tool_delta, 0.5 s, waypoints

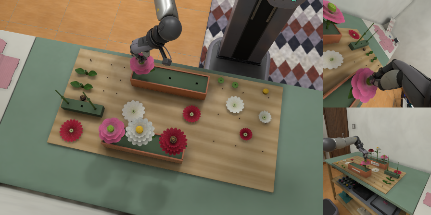R -84 894 485, 0 100 0, -100 0 8, 0, tips 13 35 104, 19 40 105, 5 39 103, -9 36 47. Base. Camera 1859, -1 95 32, 100 1 0

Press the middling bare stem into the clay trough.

R560466464500500500529t500485500i500520501m500521502r500497509
